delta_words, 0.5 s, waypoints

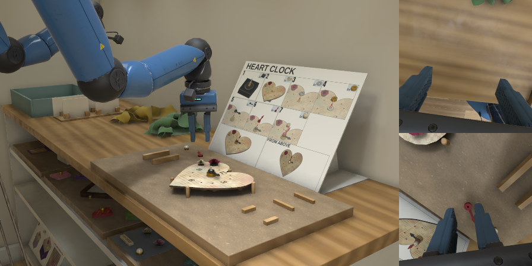R -1 301 1123, 3 100 3, -100 3 5, 28. L -321 192 1404, 8 100 2, 54 -2 -84, 94. Base. Camera 384, 0 25 97, 100 1 0

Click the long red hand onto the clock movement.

R left 1 down 26 away 14 tipnear 2 ccw 11 tipleft 2 L right 0 B500500500
